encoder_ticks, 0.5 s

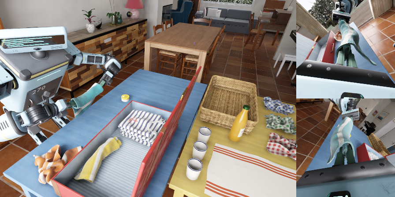R joints 88 58 -52 122 120 -41 87, 462 -87 151, 10 96 -27, 67 14 73, 9. L joints 90 62 -56 122 127 -40 80, 463 110 152, 11 -96 -27, -66 14 -74, 8. Torso joints 287. Base. Camera 1166 -675 740, -35 77 -54, 90 44 4
3046,2704,1454,3441,3412,1587,3039,9,3077,2759,1416,3437,3496,1596,2959,8,287,0,0,2048

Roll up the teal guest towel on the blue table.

3079,2673,1433,3367,3505,1502,3087,5,3102,2718,1405,3361,3567,1494,3026,5,287,0,0,2048
